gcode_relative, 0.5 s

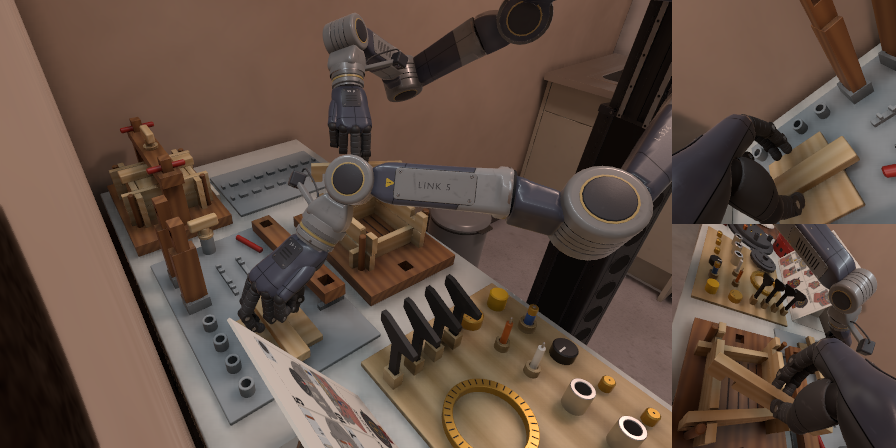R 495 -113 167, 3 6 -100, 28 96 7, 7, tips 14 36 124, 23 58 125, 6 58 125, -10 42 56, -22 42 51. L 719 102 59, 8 2 -100, -97 -24 -8, 46, tips 15 -16 124, 24 -78 125, 6 -78 125, -10 -40 66, -22 -39 60. Base. Camera 788 543 549, -29 -75 -59, -93 36 0

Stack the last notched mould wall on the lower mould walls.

T1 G91 G1 X-18.9 Y95.2 Z-7.2 A-0.4 B0.3 C21.2 S0.0
T2 G91 G1 X0.0 Y0.3 Z0.0 A0.0 B0.0 C0.0 S46.7
